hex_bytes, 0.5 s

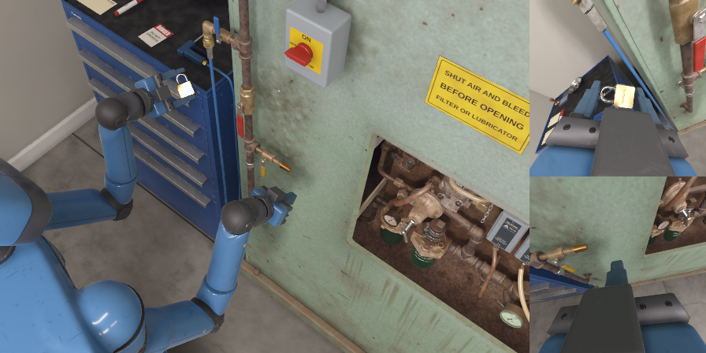R 58 1221 787, 55 59 59, 73 0 -68, 0. L -214 1071 1039, 66 30 69, 35 69 -63, 61. Camera 2218, 0 82 57, 100 0 0

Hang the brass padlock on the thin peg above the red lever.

800800800800800800FFFC1E9CB74C87CA73BAD745
